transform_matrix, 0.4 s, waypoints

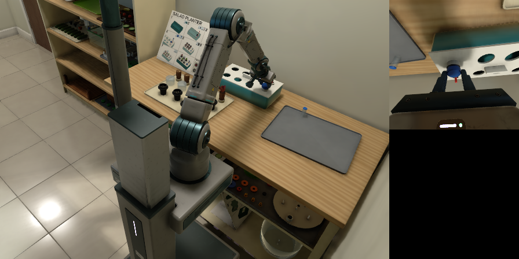R 707 66 117, 60 1 -80, -1 100 0, 34. Base. Camera -504 -473 906, 59 47 -66, 65 -76 4
matrix: -0.801 -0.015 0.599 0.707 -0.009 1.000 0.012 0.066 -0.599 0.005 -0.801 0.117; gripper: 0.034
base: 0.000 0.000 0.000

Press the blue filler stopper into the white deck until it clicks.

matrix: -0.818 -0.015 0.576 0.705 -0.012 1.000 0.008 0.065 -0.576 0.000 -0.818 0.114; gripper: 0.024
base: 0.000 0.000 0.001
